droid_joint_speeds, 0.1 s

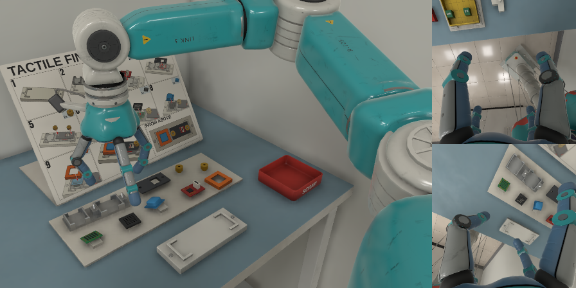R joints 81 91 -77 103 -77 86 -8, 422 -447 177, 0 -1 -100, -80 -60 1, 59, tips 0 -40 123, 96 0 108, 0 33 123, -96 0 108. L joints 106 18 -66 75 -77 100 -9, 416 -49 260, 0 0 -100, 0 -100 0, 126, tips 0 73 123, 73 0 123, 0 -73 123, -73 0 123. Torso joints 477. Camera 208 36 536, 10 -85 -51, -99 -14 4

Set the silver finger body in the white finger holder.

[-0.16, -0.23, -0.13, -0.52, -0.12, -0.20, -2.32, 0.66, 0.000, -0.024, -0.010, -0.001, 0.000, 0.011, 0.000, -0.106, -0.030, 0.006, 0.000, 0.014, 0.01, 0.00, 0.01, -0.01, 0.01, 0.01, -0.01, 0.00, 0.000, 0.000, 0.000, 0.000, 0.000, 0.000, 0.000, 0.000, 0.000, 0.000, 0.000, 0.000, -0.006]
